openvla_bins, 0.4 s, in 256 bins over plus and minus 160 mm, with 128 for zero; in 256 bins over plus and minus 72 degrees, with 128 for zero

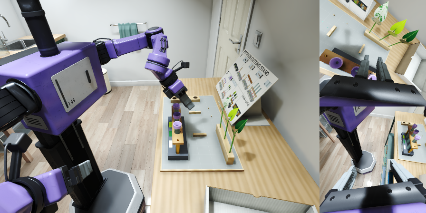R -214 156 398, -4 11 99, 94 -33 8, 94. L 117 -8 715, 60 69 40, 26 31 -92, 24. Base. Camera 1449, -6 -82 -57

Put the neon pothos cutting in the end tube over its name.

128 128 128 128 128 128 255 172 127 106 99 81 102 64 128 128 128
